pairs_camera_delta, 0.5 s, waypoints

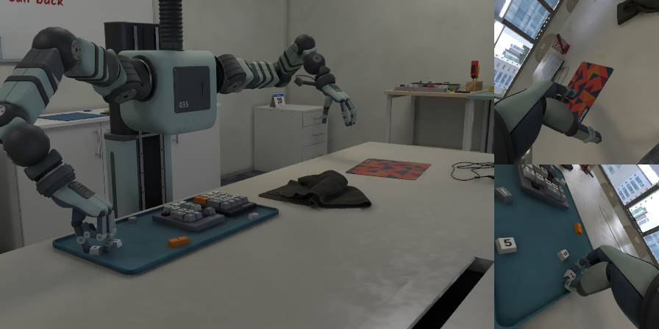R -257 139 896, 1 98 21, 100 1 -8, 9, tips 13 24 104, 13 55 105, 5 37 63, -9 34 56. L 277 -134 1635, 1 98 20, -73 -13 67, 77, tips 12 6 104, 17 -82 106, 4 -85 105, -11 -85 102. Base. Camera 334, -1 -98 -20

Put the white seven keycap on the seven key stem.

R: position x=+0 y=+0 z=+0 rotation rx=+0.2 ry=-0.8 rz=-0.5 grip=-9 thumb thumb_x=+1 thumb_y=+8 thumb_z=-2 index index_x=+1 index_y=-9 index_z=-1 middle middle_x=+0 middle_y=+0 middle_z=-2 ring ring_x=+0 ring_y=+0 ring_z=-2 | L: position x=+1 y=+0 z=+0 rotation rx=-0.1 ry=+0.5 rz=-0.1 grip=+1 thumb thumb_x=+0 thumb_y=+0 thumb_z=+0 index index_x=+0 index_y=-3 index_z=-1 middle middle_x=+0 middle_y=+0 middle_z=+0 ring ring_x=-1 ring_y=+0 ring_z=+0 | base forward=+0 left=-1 turn_left=+0.0
